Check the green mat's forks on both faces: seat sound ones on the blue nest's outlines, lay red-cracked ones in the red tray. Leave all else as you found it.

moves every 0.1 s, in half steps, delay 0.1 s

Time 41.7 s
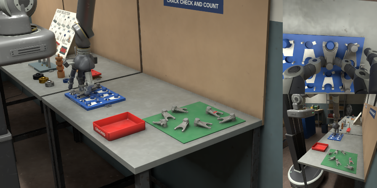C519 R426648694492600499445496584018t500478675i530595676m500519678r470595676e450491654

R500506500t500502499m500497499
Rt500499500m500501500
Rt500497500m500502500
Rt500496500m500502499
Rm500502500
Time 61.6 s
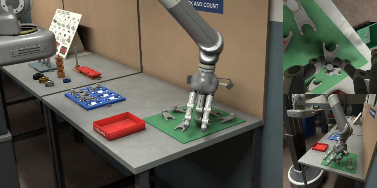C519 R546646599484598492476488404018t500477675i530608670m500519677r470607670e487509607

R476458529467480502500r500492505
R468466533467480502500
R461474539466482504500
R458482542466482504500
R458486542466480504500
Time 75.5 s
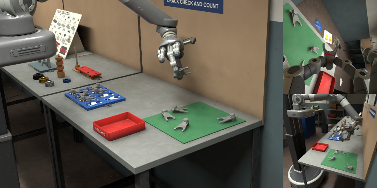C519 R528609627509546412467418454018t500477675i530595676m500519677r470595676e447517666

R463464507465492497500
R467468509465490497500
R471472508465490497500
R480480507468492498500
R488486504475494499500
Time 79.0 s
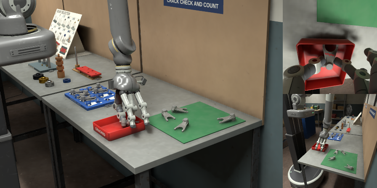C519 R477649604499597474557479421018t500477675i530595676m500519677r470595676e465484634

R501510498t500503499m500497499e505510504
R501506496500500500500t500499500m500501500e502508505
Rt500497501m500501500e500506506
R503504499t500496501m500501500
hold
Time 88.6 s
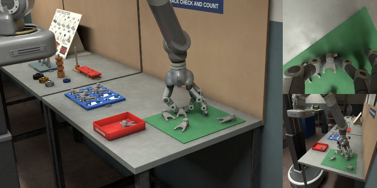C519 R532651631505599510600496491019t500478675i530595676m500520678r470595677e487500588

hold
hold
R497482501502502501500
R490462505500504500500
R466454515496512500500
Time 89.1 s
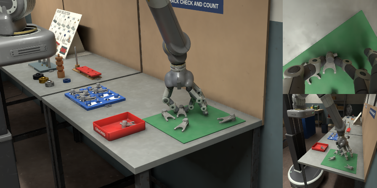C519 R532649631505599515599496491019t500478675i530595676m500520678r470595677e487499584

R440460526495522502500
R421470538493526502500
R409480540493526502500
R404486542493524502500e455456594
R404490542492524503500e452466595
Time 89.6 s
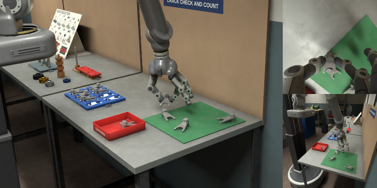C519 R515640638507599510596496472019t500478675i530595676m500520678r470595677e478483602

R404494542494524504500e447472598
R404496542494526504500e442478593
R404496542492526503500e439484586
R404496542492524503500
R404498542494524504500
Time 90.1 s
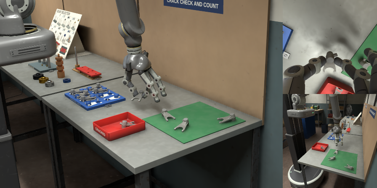C519 R488638650506600502586496449019t500478675i530595676m500520678r470595677e463475627

R406500543494524504500
R404500542496524505500
R404502542496524505500
R405506540495526507500
R409510540495526507500
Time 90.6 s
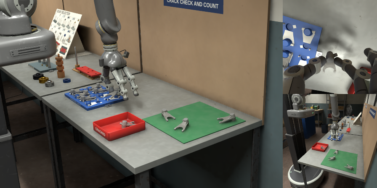C519 R461638662502600496572496430019t500478675i530595676m500520678r470595677e445473645

R422518536496524505500t500507498m500487495
R437526529496522505500
R461530517498516506500
R484530507499510504500
R497518501
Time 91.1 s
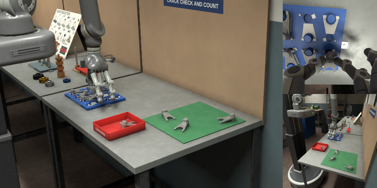C519 R442644670496600492555496416019t500478675i530595676m500520678r470595677e435479656

hold
hold
hold
R501504496500500506500
R500508496498502510500
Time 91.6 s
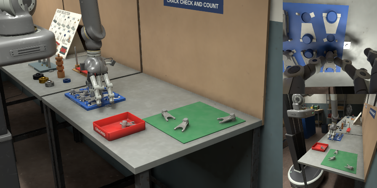C519 R441647670495600492553496415019t500478675i530595676m500520678r470595677e436481658

R500508496497500507500
R499508497t500506499m500490497
R498506499t500502500m500497499
Rt500499500m500501500
Rt500497500m500502500
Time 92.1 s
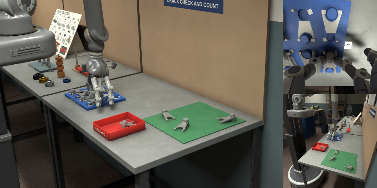C519 R441649670490599490553497416020t500478675i530595676m500521678r470595677e441484656

Rt500496500m500502500
Rt500497500
Rt500497500i500502499r500502499
hold
Rt500497500
hold
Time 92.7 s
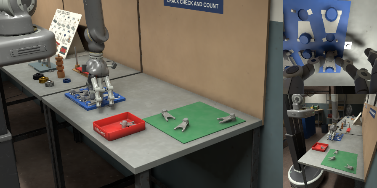C519 R441649670490599491553497415026t500474675i530596675m500523678r470596676e441484656

Rt500498501
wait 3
R500480500
R501458498t500497501m500501500e495464479
R509454493501494498500t500499500i500512494m500502500r500513493e497460473
R520462486501488498500i500519489r500517490
R537474478501478496500i500517490r500519488
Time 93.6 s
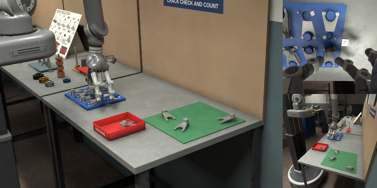C519 R442642669491599491555497416029t500472676i530599674m500524678r470599674e440477652

R553484469504468495500i500513491m500501500r500516489
R562490462504466495500i500510493r500511491
R565492459504466495500t500499500i500508494r500507494
R567496460504466495500i500505496
R567498460504466495500
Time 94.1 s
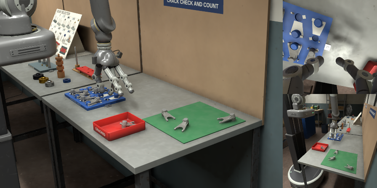C519 R457637660497600493576497435030t500472676i530622659m500526678r470622659e445472644

R565498459506466496500i500502498r500501499
R565498461506466496500i500501499
R565498459506466496500
R567500460508466497500
R567500460507466498500
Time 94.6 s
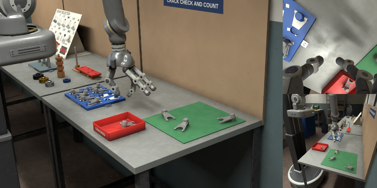C519 R475636649503600498593497464031t500472676i530624657m500526678r470624657e457472632

R567500460505466498500
R567502460507466498500
R565502459507466498500
R568502458507468498500e549520390
R567502460508468501500e546530381
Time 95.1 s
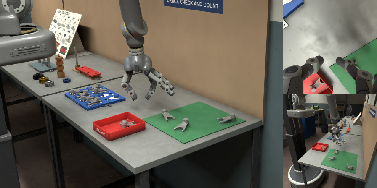C519 R494637638504600506600496497031t500472676i530624657m500526678r470624657e471474609

R569504460508466501500e539536382
R566506461506466500500e533544388
R559508463506466500500e525548396
R548512469508466501500e519548413
R533516481508470501500e514546437
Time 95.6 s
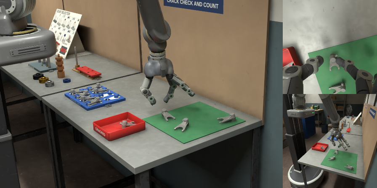C519 R512638627500599513595496530031t500472676i530624657m500526678r470624657e481485578

R518518492506476502500e511538461
R506512496502486501500e507524481
hold
hold
hold
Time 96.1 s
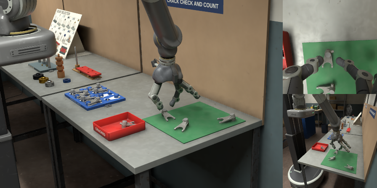C519 R517642624496599516588496546031t500472676i530624657m500526678r470624657e483494568

R499518502
R499534502
R499538502
R500534500
R499526502
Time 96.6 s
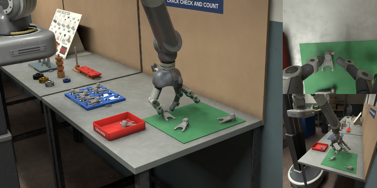C519 R517647625496599516589496546031t500472676i530624657m500526678r470624657e485498569

R500518500t500504500m500495500
R499508497t500511500m500488500
R495506496
Rt500511500m500494499
Rt500501499m500495498
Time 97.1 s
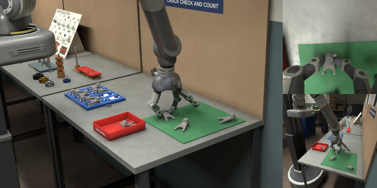C519 R516650624495599516589497546020t500476676i530624657m500519679r470624657e486500570

Rt500503498i500496504m500490496r500496504
Rt500506497i500493506m500485494r500493506
R502504501t500508497i500493506r500493506
R502496501499500497500i500492506r500492506
R500484500496502494500t500509497i500492506m500487495r500492506
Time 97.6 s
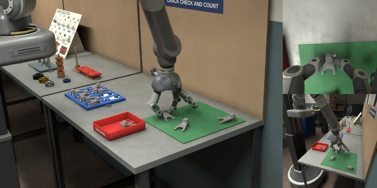C519 R516651624495599516589497546019t500476676i530619662m500517678r470619662e486500571

R496470505485506490500i500492506r500492506e485444567
R491460507474510484500i500492505r500492505e477430605
R483454515470510482500i500492505r500492505e467430618
R476454518469512481500r500492505e461440618
R469460518469512481500i500494504r500492504e456454618
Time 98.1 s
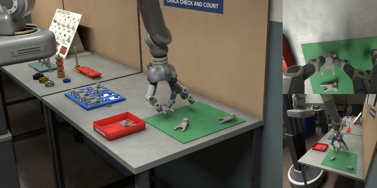C519 R514643626507600500591494541018t500476675i530606671m500517678r470607670e481486590

R464466520470512482500e453468617
R460472525469512481500e451480614
R458474526467512481500i500500499r500496502e451494610
R456476526467512481500
R455478528467512481500i500500499r500496502
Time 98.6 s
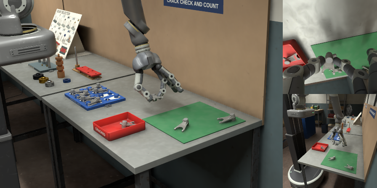C519 R505634631522593470594488533018t500476675i530601674m500517678r470598675e469478620

R455480528467512481500i500496502
R453482527467512481500i500494503r500499500
R452484529469512481500
R453486527469514481500
R454486525467514481500
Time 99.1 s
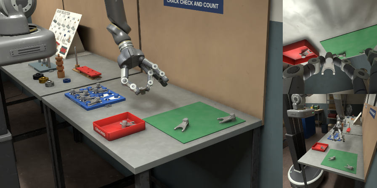C519 R493628638532575442594480526018t500476675i530596676m500517678r470594676e456484645

R456486526467512481500
R455486528469512481500
R455488528469512481500
R456488524469512481500
R456488524468512483500
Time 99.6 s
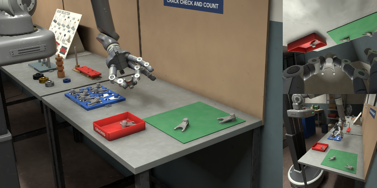C519 R480624645535548419593470522018t500476675i530595676m500517678r470595676e442500664

R462490522468512483500
R465492519467512481500
R473496513470510482500
R483498511475510486500e469574518
R492498505485506490500e481548510
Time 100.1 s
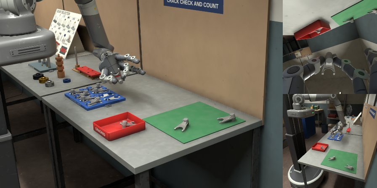C519 R470620650530516406589460522018t500476675i530595676m500517678r470595676e427521676

R497500501493502495500e495520502
hold
hold
R502500494500508494500
R500502489501516486500
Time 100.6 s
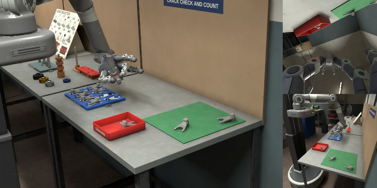C519 R469620651528508404588458522018t500476675i530595676m500517678r470595676e426528677

R501506486502520479500
R503508482501524475500
R500508477501526475500
R501506475501526475500
R501506475501526475500
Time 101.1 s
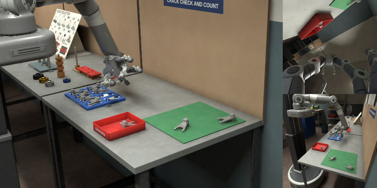C519 R468622647509506401580441504018t500476675i530595676m500517678r470595676e431533675

R501508475503526475500
R499508474503526475500
R501508475501526475500
R501508475501526475500
R499508474501526475500
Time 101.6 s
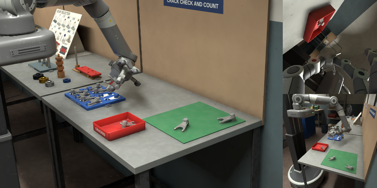C519 R468624640485508401562423485018t500476675i530595676m500517678r470595676e439535671

R500506472503526475500
R500506472503526475500
R499506474501526475500
R501506475501526475500
R499506474503526475500
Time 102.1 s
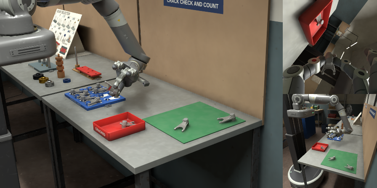C519 R467626633464516408535411471018t500476675i530595676m500517678r470595676e449532666

R499506474503524475500e533470476
R499504474501524475500
R499506474501526475500
R499506474503526475500
R497506473503526475500
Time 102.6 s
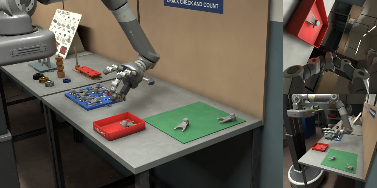C519 R467629626448528419504406465018t500476675i530595676m500517678r470595676e456525660

R497506473503526475500
R497506473501526475500
R499504474501526475500
R499504474504524474500
R497506473504524474500
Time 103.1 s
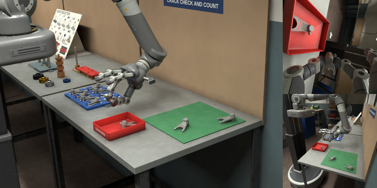C519 R466631618438543435473410466018t500476675i530595676m500517678r470595676e461515655

R496506473501526475500
R497506475501526475500
R497508473501526475500
R496508473501526475500
R497508475503524475500e503462480
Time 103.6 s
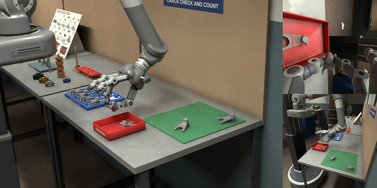C519 R465634611436560451444421476018t500476675i530595676m500517678r470595676e462505650

R496508477503524475500e504462478
R495508474501526475500e501464481
R495510474501526475500e500468483
R494512476501524475500e494476493
R495514479501524475500e491484501
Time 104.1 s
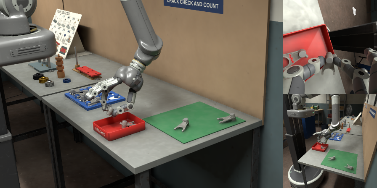C519 R463637605443575468422438491018t500476675i530595676m500517678r470595676e463496645

R495516481501526475500e496482494
R496516483502526473500e500484489
R497518486504524474500e497490497
R495520490503524475500e501490492
R494522493501526475500
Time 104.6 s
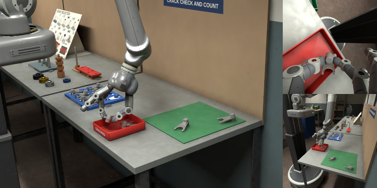C519 R463642600457589482410459511018t500476675i530595676m500517678r470595676e462492644

R496520494501526475500
R497516497503524475500
R498512499502516484500
R498508499500506494500
R500510500
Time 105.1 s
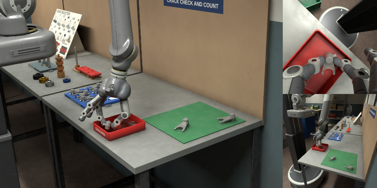C519 R462648599474596490408478531018t500476675i530595676m500517678r470595676e466488635

R500514500t500507498m500490497
R502510501t500502499m500497499
R499506502t500498501m500500499
R499504502500500500500t500496501m500501499
Rt500495501m500501499
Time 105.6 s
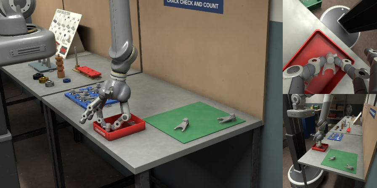C519 R462650599475596490407479532020t500477675i530595676m500520679r470595676e468490635

Rt500494501m500502500
Rt500494501m500502500
Rt500493501
Rt500492502
Rt500491502
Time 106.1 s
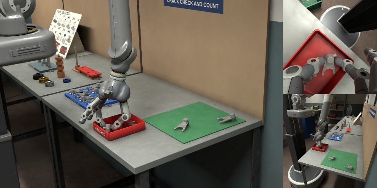C519 R462650599475596490407479532024t500475674i530595676m500522678r470595676e468490635

hold
Rt500491503
Rt500490503
hold
R503502499t500490503
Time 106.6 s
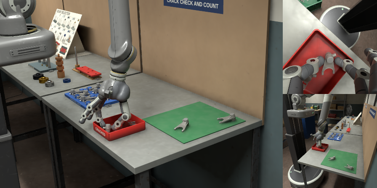C519 R462650599475596490407479532026t500474674i530595676m500522678r470595676e467489635

R503484499t500489503
R503466499t500489503i500505497m500503500r500505497
R513456501500502500500t500499500i500517491m500504500r500516491
R530456501499504497500t500507499i500519489r500517491
R558468501499506497500i500517489r500521487
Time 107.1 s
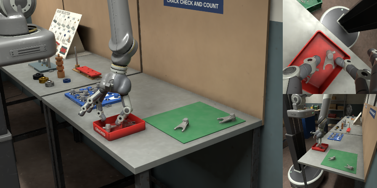C519 R464642599476597491408480533038t500464677i530606671m500525678r470604671e463484636

R583480502499508497500t500506499i500512491r500515489
R594490500497508497500i500510492r500510492e498528527
R601494500496508494500e503536527
R601496500497510492500i500503497r500503497e508544523
R601498500498510493500i500502498e510550525
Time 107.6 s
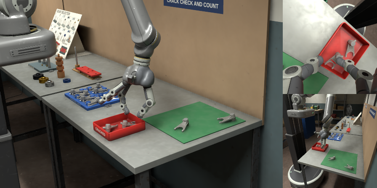C519 R488637599479597490410484540032t500471676i530623658m500526678r470623658e461487641

R603500501498508493500e510558525
R603502501497508492500e512558518
R600502502496508494500e519556505
R598504502498510495500e519564505
R588508500498510493500e519560501
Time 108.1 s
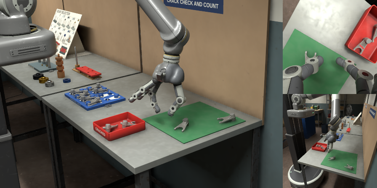C519 R517637600482598489413490549032t500471676i530624657m500526678r470624657e465503646

R575510501498508493500e515556499
R551516501498508493500e509554504
R530522501498506493500e502540507
R513516501
R504504500499500497500
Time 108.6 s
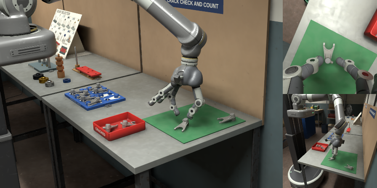C519 R532642600486598488417495555032t500471676i530624657m500526678r470624657e469519647

hold
R498500499
R498502499
R497516501500504500500
R497532501500506500500
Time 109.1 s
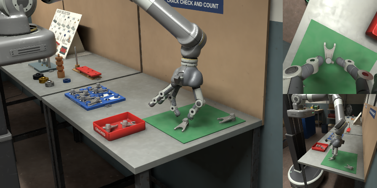C519 R532642600487598488417496556032t500471676i530624657m500526678r470624657e469520647

R499536502
R499534502
R497526501
R498518499t500504500m500496500
R501510498t500512500m500488500
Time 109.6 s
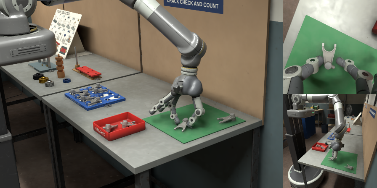C519 R532650600487598488418496557031t500472676i530624657m500526678r470624657e470526646

R503508499m500488500
R501508498t500503499i500499500m500496498r500500501
R497508501t500504498i500495504m500492496r500497503
Rt500507497i500493506m500487494r500493506
Ri500492506r500493506
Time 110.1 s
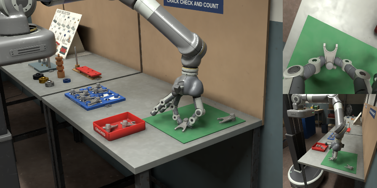C519 R533651599488598488418497557020t500477676i530622659m500520678r470623658e470526646

Rt500508497i500492506m500487495r500492506
R497504501506496500500i500492506r500492506
R496500500513490501500i500492505m500488496r500492506
R496496499521484502500i500492505r500492505
R499490497526480499500i500492505r500492505
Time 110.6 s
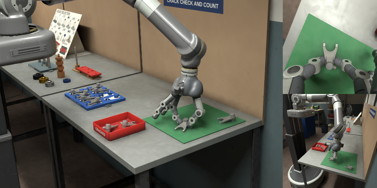C519 R533651599488599493415494553019t500477675i530609669m500519678r470611668e471524644

R500486496529478498500t500507498i500492505m500489496r500492505
R500484496529476498500t500508498i500492504m500488496r500492505
R500484496527476497500i500493504r500493504
R500484496526478499500i500494503r500496502
R499484497528478500500
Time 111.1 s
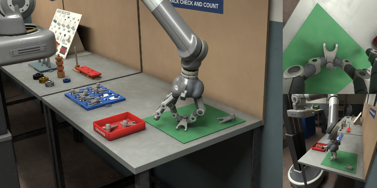C519 R532647599489598516406485530019t500477675i530598675m500519678r470599675e479513630

R499486497529476498500
R498488499529478498500r500498500
R497488503527478497500
R496490505527478497500r500497501
R496492505529478498500
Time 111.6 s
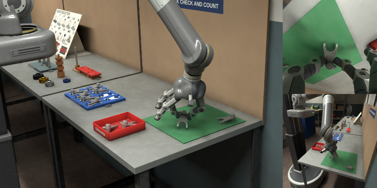C519 R532643600485591538402482503019t500477676i530595676m500519678r470596675e486508612

R496494505529476498500
R495496507529476498500
R494498510527478497500
R494500510527478497500
R497502507529478498500
